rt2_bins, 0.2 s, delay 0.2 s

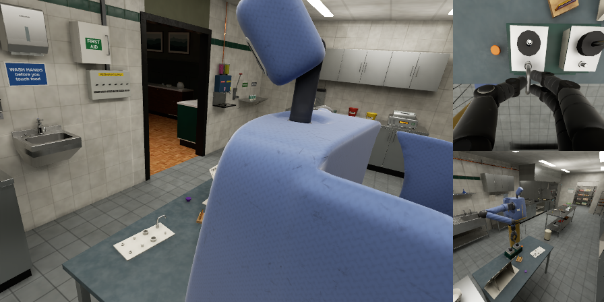R 516 -430 216, 4 -1 -100, 10 -100 1, 3, tips 0 -14 175, 15 11 178, -15 12 177. Base. Camera -133 421 921, 60 -72 -34, -75 -66 8

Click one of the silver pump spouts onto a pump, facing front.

0 128 128 128 128 128 128 255 128 128 128 128 128 128 128 128 128 128 128 128
